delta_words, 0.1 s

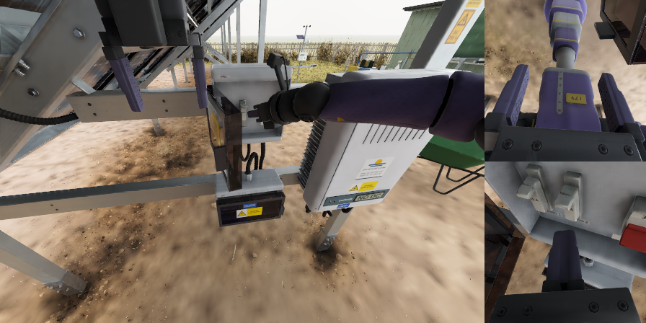R 29 156 426, -53 39 75, 82 0 58, 0. L -90 57 207, 0 100 0, 99 0 16, 68. Camera 1557, 0 60 80, 100 0 0

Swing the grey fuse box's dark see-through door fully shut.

R right 4 up 1 near 4 tipnear 1 open 1 L away 1 tipaway 1 cw 1
